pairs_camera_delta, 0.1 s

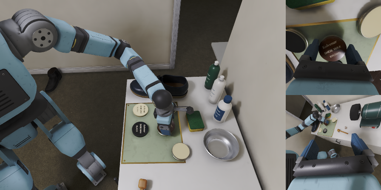R -234 267 265, 74 -13 66, 42 85 -30, 94. L 113 131 834, 23 66 72, -28 75 -60, 77. Camera 781, -6 -64 -77

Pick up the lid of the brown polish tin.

R: position x=+0 y=+0 z=+0 | L: position x=+0 y=+3 z=+3 grip=-11
